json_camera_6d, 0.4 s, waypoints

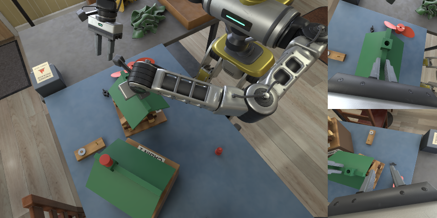R -219 -200 709, -22 80 56, -85 -44 28, 42. L -101 -69 683, -24 5 97, 83 -51 23, 13. Base. Camera 771, -4 -48 -88
{"right": {"position": [-0.219, -0.200, 0.709], "rotation": [-0.470, 0.419, -0.777, -0.854, -0.437, 0.281], "gripper": 0.042}, "left": {"position": [-0.101, -0.069, 0.683], "rotation": [-0.509, -0.858, -0.076, 0.828, -0.511, 0.230], "gripper": 0.013}, "base": [0.000, 0.000, 0.000]}

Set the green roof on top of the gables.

{"right": {"position": [-0.219, -0.200, 0.709], "rotation": [-0.469, 0.418, -0.778, -0.855, -0.436, 0.281], "gripper": 0.042}, "left": {"position": [-0.130, -0.067, 0.726], "rotation": [-0.368, -0.929, -0.039, 0.916, -0.370, 0.159], "gripper": 0.000}, "base": [0.000, 0.000, 0.000]}
